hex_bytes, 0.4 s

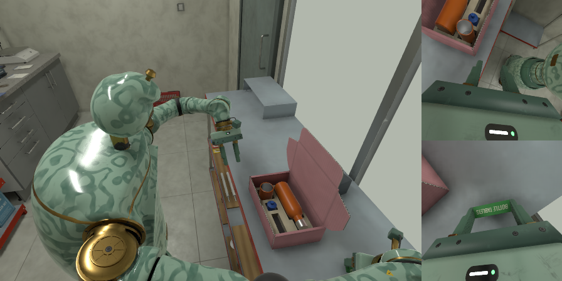R 411 687 310, 13 88 45, 96 1 -29, 75. L 60 585 663, 19 81 -55, -94 -1 -34, 40. Base. Camera 722, -2 59 81, 100 4 0

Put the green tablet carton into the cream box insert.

8518077658078028006B0800800800800800800A23800800800
